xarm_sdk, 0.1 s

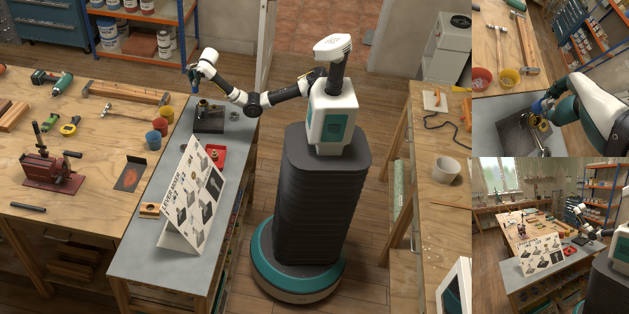R 586 -343 261, 0 0 -100, 60 -80 0, 15, tips 15 31 124, 24 61 125, 6 60 125, -10 42 56, -22 42 51. Base. Camera 439 1469 1607, -3 -70 -72, -100 1 2
arm.set_servo_cartesian([586.2, -342.9, 260.7, -179.9, -0.4, 36.9])
arm.set_gripper_position(129)
arm.move_thumb(15.4, 30.7, 123.8)
arm.move_index(23.6, 60.8, 125.3)
arm.move_middle(6.1, 59.7, 125.0)
arm.move_ring(-10.0, 42.4, 56.1)
arm.move_little(-21.8, 41.5, 50.9)
base.move(0.0, 0.0, 0.0)

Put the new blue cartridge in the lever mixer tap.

arm.set_servo_cartesian([564.9, -352.2, 223.7, -180.0, -0.1, 25.3])
arm.set_gripper_position(2)
arm.move_thumb(15.8, 46.2, 119.3)
arm.move_index(22.6, 51.8, 122.3)
arm.move_middle(6.1, 55.3, 123.5)
arm.move_ring(-10.3, 41.8, 56.2)
arm.move_little(-21.2, 41.0, 51.3)
